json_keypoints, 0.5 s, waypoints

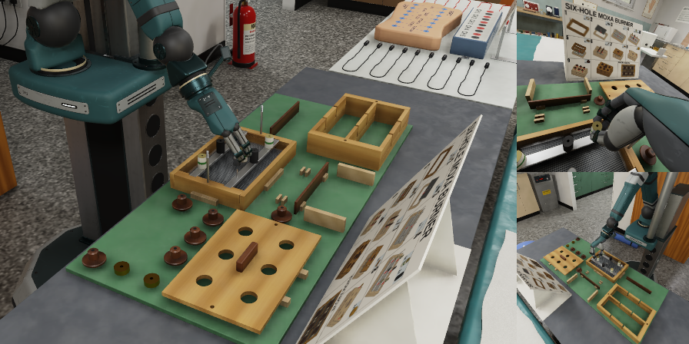R 127 518 98, -35 25 -90, 68 73 -6, 10, tips 15 34 124, 25 60 126, 6 58 125. Base. Camera 998 981 664, -76 -37 -53, -45 89 3
{"arm": {"points": [169.4, 488.8, 206.2, 116.8, 507.3, 98.8, 137.4, 529.6, 96.9], "thumb": [15.5, 33.7, 123.9], "index": [24.7, 59.8, 125.6], "middle": [6.3, 58.5, 125.2]}, "base": [0.0, 0.0, 0.000]}

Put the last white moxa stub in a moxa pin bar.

{"arm": {"points": [169.7, 488.7, 206.1, 120.5, 511.2, 98.5, 134.1, 525.8, 97.2], "thumb": [15.5, 38.7, 122.9], "index": [23.5, 55.3, 124.5], "middle": [6.3, 57.8, 124.9]}, "base": [23.8, 0.0, 0.000]}
